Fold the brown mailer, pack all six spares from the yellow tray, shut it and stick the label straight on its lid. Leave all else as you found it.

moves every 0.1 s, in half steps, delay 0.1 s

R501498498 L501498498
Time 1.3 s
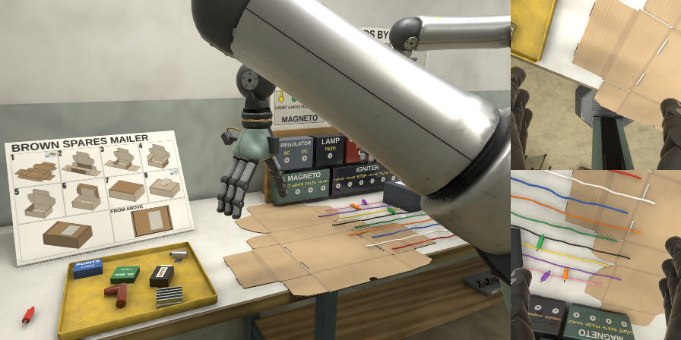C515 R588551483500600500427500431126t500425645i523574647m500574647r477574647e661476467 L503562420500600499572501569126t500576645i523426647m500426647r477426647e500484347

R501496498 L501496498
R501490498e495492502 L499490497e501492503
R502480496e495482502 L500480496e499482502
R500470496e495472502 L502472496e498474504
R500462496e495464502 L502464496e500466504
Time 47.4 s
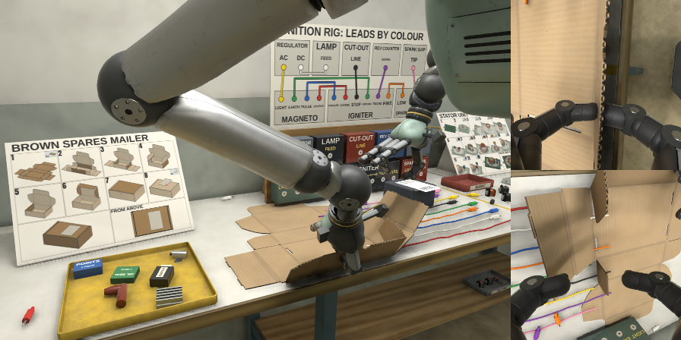C515 R590562469466593485414463464045t500468629i523602629m500531630r477602630e682465463 L549595422513584553532547418000t500511628i523410639m500495630r477412640e465505368

L538502457i500507504r500507504e516518513
L540502456500502500500i500507504r500505502e520520515
L529502467r500504502
L514502482
Lr500503501
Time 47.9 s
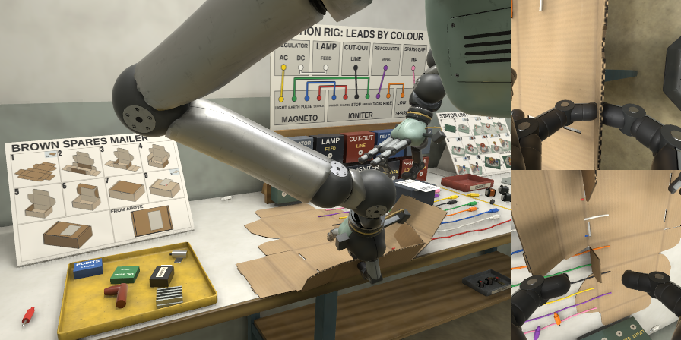C515 R590562469466593485414463464045t500468629i523602629m500531630r477602630e682465463 L556595414513584553531547418000t500511628i523420644m500495630r477419644e468509371

hold
hold
Rt500497503i500498501m500503503r500499500
Rt500490511i500491508m500514512r500493506
Rt500472517i500481513m500529516r500486510
Rt500465514i500475515m500537512r500479512
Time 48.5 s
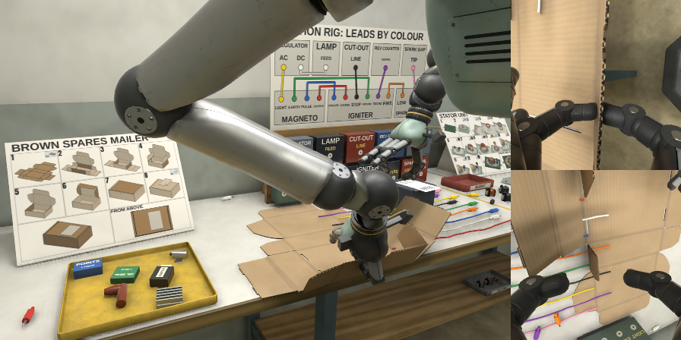C515 R590563469466593485414463464052t500465632i523600631m500535635r477598633e682465463 L557595414513584553532547418000t500511628i523421645m500495630r477422645e469509371

Rt500467507i500478512m500525506
Rt500479500r500486506
Rm500506500
hold
L499500497500500500500
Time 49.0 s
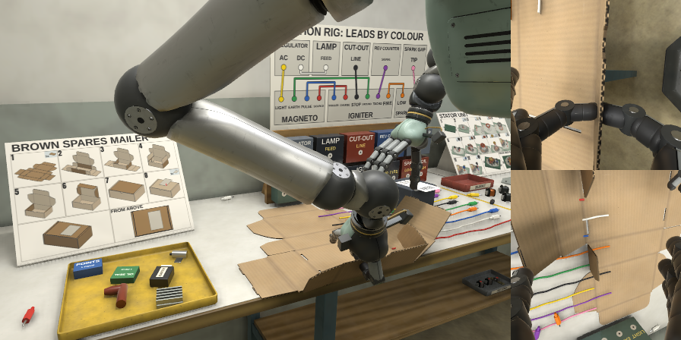C515 R590563469466593485414463464126t500426646i523574647m500571647r477576646e682465463 L557595414513584553532547418000t500511628i523421645m500495630r477422645e469509371

hold
hold
hold
hold
L499500497500500500500
hold
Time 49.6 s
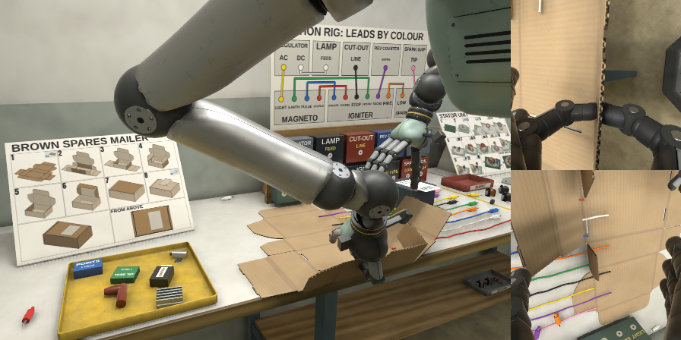C515 R590562469466593485414463464126t500424645i523574647m500574647r477574646e682465463 L557595414513584553532547418000t500511628i523421645m500495630r477422645e469509371

hold
hold
R488504486504490495500t500503500i500497500m500497500r500496501 L502500496t500492495m500516489
R476510475508480491500t500506500i500494500m500494500r500493501 L502502494499502502500t500499499m500503498
R468512469510474487500t500509500i500491500m500491500r500490501 L501502494t500501500m500500501
R465512465511472485500t500510500i500490500m500490500r500489500 L500498496500502500500m500499500
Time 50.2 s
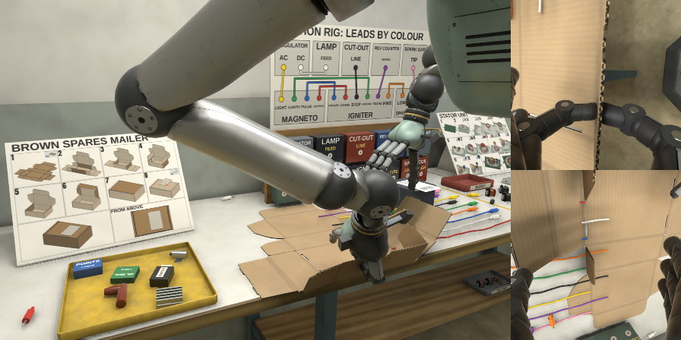C515 R588564466470594486416467457126t500427645i523571647m500571647r477571647e677465465 L557595414512584553532547418000t500511628i523421645m500495630r477422645e469509371

R464514463511470485500t500510499i500490499m500490499r500490499 L501492492500502500500t500501500
R464516463513470486500t500508499i500490499m500490499r500490499 L504480486499506502500t500501500m500499500
R465516465512470488500t500506499i500490499m500490499r500490499 L507456473499514506500t500504499m500496499
R469520465510468487500t500506500i500490500m500490500r500490500e409496509 L508440462500522511500t500509500i500489494m500489499r500489494
R472528469510468487500t500507500i500489500m500489500r500489500e411500505 L492456457500536515500t500512500i500484490m500487499r500483491e469474465
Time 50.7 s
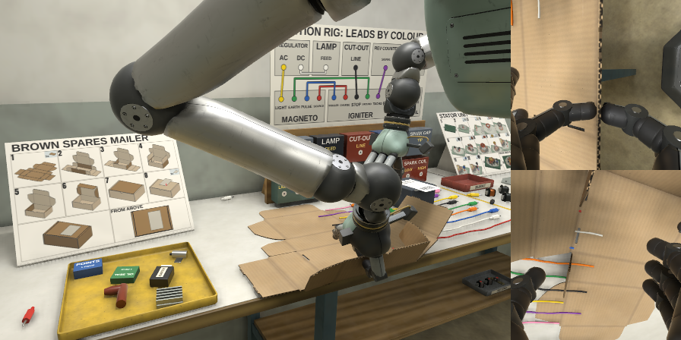C515 R578568457486598490428483432097t500440645i523555646m500555646r477555646e655464471 L557590411514584552526547416003t500513628i523421645m500493631r477422645e467507370

R474534474511470489500t500508500i500488500m500488500r500489500e419510500 L473480462502546520500t500512501i500483489m500486501e463476439
R478546480509468493500t500509500i500488500m500488500r500488500e429520498 L464494463503552523500t500512501i500488492m500488501r500488492e465476429
R485558485509466493500t500509500i500488500m500488500r500488500 L463498465503552523500t500512501i500491493m500488500r500491493e468472436
R491566490509466495500t500510500i500488500m500488500r500488500 L464498467502552525500t500510503i500494495m500491500r500492494e472464453
R494572493505468498500t500510500i500495500m500495500r500495500 L465502470502550525500t500505501e478468456
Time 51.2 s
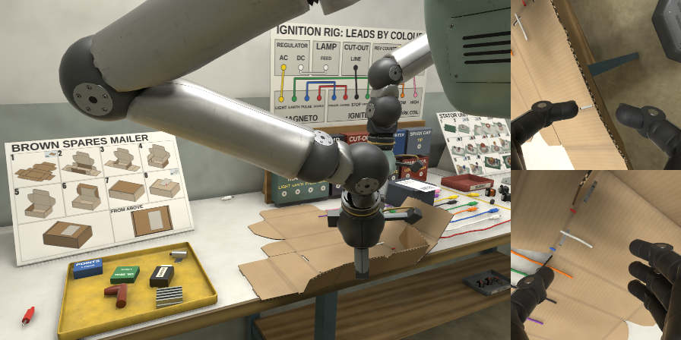C515 R572580451498600496451496413071t500450645i523539646m500539646r477538646e634467471 L551584401519587547481550415036t500529629i523401632m500475631r477403634e459500356

R499572497504474500500t500510500i500495500m500495500r500495500 L468524478502540520500t500501500e488490456
R501568498504480500500t500510500m500497500 L476550485501528513500t500499499r500499499e497508471
R501554498t500511500 L486556496501512507500r500498498e507518494
R501540498t500506499i500496499m500496499r500496499e494536493 L495550502
R502522501t500501500i500499500m500499500r500499500e506530496 L499530502500498500500
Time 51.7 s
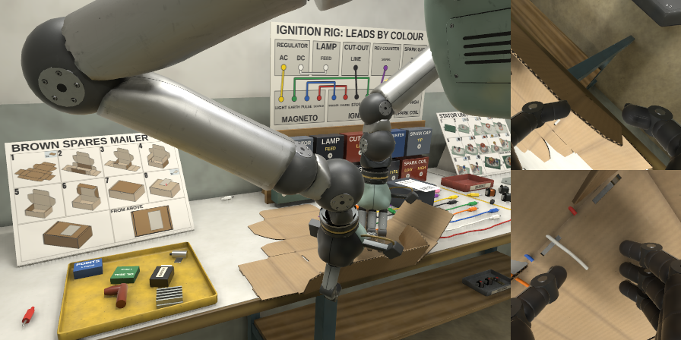C515 R571598451500600500471500404050t500463645i523531647m500531647r477531647e625478469 L543592397519589542448545428046t500533629i523398630m500470631r477399631e456499347

R504508500500500500500t500502500 Lr500497497
Rt500502500i500500501 L503500499
Rt500506499i500498500m500498500r500498500
Rt500510499i500496500m500496500r500496500
hold
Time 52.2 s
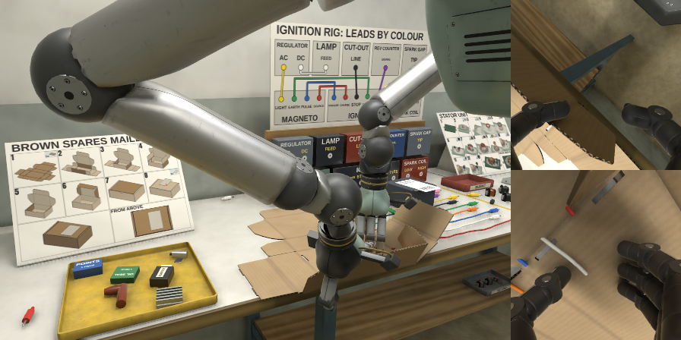C515 R571600451500600500471500404045t500466645i523529646m500529646r477529646e626481468 L543596397519589542449546427046t500533629i523398630m500469631r477399631e457501348

Rt500506499i500497500m500498500r500498500 L504498500
Rt500502500i500499500m500499500
Rt500499500i500501500m500501500r500501500 L504498502
Rt500498500
Rt500497501r500502501
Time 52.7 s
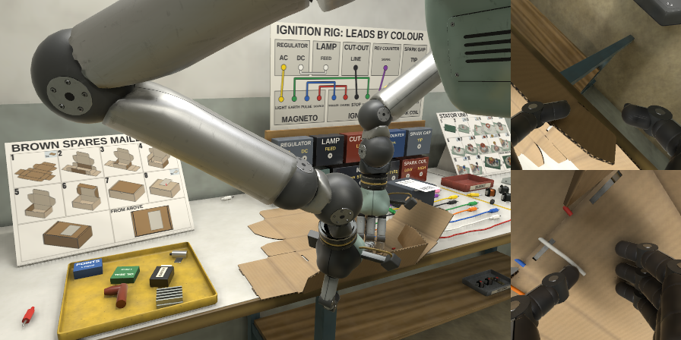C515 R571600450500600499471499404035t500474644i523527646m500527646r477527646e626481468 L543596397519589542449546427046t500533629i523398630m500469631r477399631e458501348

Rt500496501i500501501m500501501
R504508500m500501501
R504512500t500496501
R504518500m500502501
R504522500i500502501
R504524502r500502501
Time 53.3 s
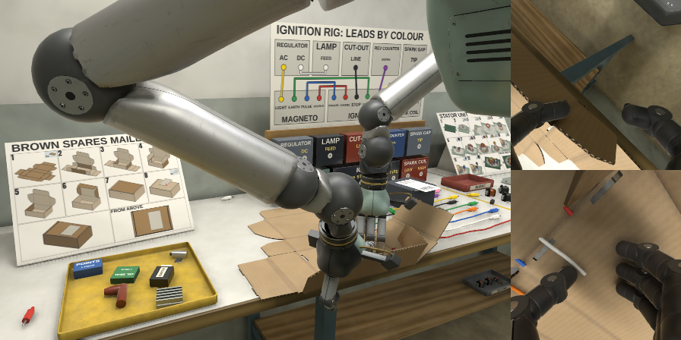C515 R571601450500600500471500404037t500473644i523528646m500527646r477527646e626481468 L543596397519589542449546427046t500533629i523398630m500469631r477399631e458501348

hold
hold
R506526502 L492496523500502500500
L483490545500504500500
L469476563500510500500
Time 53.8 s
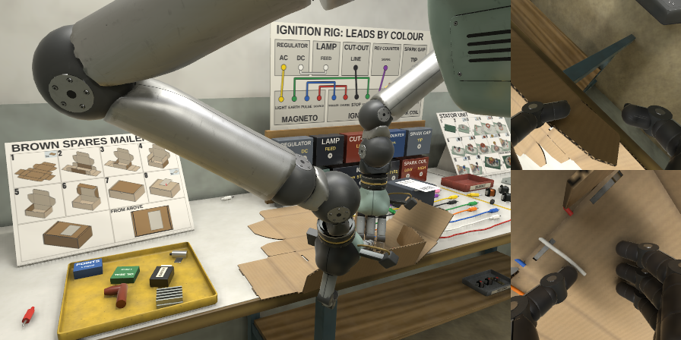C515 R571601450500600499471499404037t500473644i523528646m500528646r477527646e626482468 L542596400519588542448546428045t500533629i523398630m500469631r477399631e457500349

Ri500502501m500502501 L464468569497516501500
L472474566497524501500m500499500
L485486561500530500500e498466540
Rt500497501 L496490555500536500500m500493503
R512526492 L503494549499536502500m500491504
